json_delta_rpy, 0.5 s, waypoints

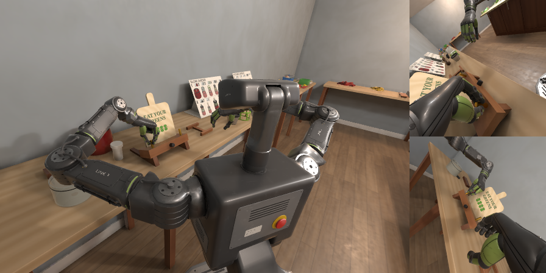R 476 -142 164, 31 15 -94, 27 93 24, 46, tips 15 16 124, 21 77 126, 4 77 125, -13 78 121, -27 80 109. L 502 195 106, -4 -14 -99, -25 96 -12, 3, tips 14 -36 124, 24 -52 125, 6 -58 125, -10 -43 56, -22 -42 51. Base. Camera -306 305 548, 81 -38 -45, -39 -92 8

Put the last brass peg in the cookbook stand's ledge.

{"right": {"position": {"x": 0.1, "y": 0.1, "z": 0.0}, "rotation": {"roll": -0.1, "pitch": 0.0, "yaw": 0.0}, "grip": 0.49, "thumb": {"thumb_x": 0.1, "thumb_y": 0.6, "thumb_z": 0.0}, "index": {"index_x": 0.0, "index_y": -0.1, "index_z": 0.0}, "middle": {"middle_x": 0.0, "middle_y": 0.2, "middle_z": 0.1}, "ring": {"ring_x": 0.5, "ring_y": -0.7, "ring_z": 0.0}, "little": {"little_x": 0.0, "little_y": -0.6, "little_z": -0.1}}, "left": {"position": {"x": -0.3, "y": -0.1, "z": -1.0}, "rotation": {"roll": 0.0, "pitch": 0.1, "yaw": 0.0}, "grip": 0.33, "thumb": {"thumb_x": 0.8, "thumb_y": 17.0, "thumb_z": 0.2}, "index": {"index_x": 0.0, "index_y": -17.6, "index_z": -0.2}, "middle": {"middle_x": 0.1, "middle_y": -17.9, "middle_z": 0.2}, "ring": {"ring_x": 0.0, "ring_y": 2.0, "ring_z": 4.0}, "little": {"little_x": 0.0, "little_y": 2.0, "little_z": 4.0}}, "base": {"forward": 0.0, "left": 0.2, "turn_left": 0.0}}
